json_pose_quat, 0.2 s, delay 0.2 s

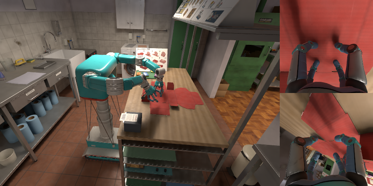R 541 -191 87, 61 12 -79, -12 99 6, 60, tips 0 -37 123, 37 0 123, 0 36 123, -37 0 123. L 565 31 15, 0 0 -100, -70 -72 -1, 60, tips 0 37 123, 37 0 123, 0 -37 123, -37 0 123. Base. Camera 479 -1111 688, -7 85 -52, 100 10 3
{"right": {"position": [0.541, -0.191, 0.087], "rotation": [0.324, -0.046, 0.944, 0.047], "gripper": 0.060, "thumb": [0.000, -0.037, 0.123], "index": [0.037, 0.000, 0.123], "middle": [0.000, 0.036, 0.123], "ring": [-0.037, 0.000, 0.123]}, "left": {"position": [0.565, 0.031, 0.015], "rotation": [0.002, -0.927, 0.376, -0.002], "gripper": 0.060, "thumb": [0.000, 0.037, 0.123], "index": [0.037, 0.000, 0.123], "middle": [0.000, -0.037, 0.123], "ring": [-0.037, 0.000, 0.123]}, "base": [0.000, 0.000, 0.000]}

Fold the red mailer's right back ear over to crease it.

{"right": {"position": [0.638, -0.213, 0.070], "rotation": [0.340, -0.046, 0.934, 0.098], "middle": [0.000, 0.037, 0.123], "ring": [-0.036, 0.000, 0.123]}, "left": {"position": [0.567, 0.032, 0.003], "rotation": [0.002, -0.927, 0.375, -0.003], "gripper": 0.061, "index": [0.042, 0.000, 0.125], "ring": [-0.030, 0.000, 0.123]}}
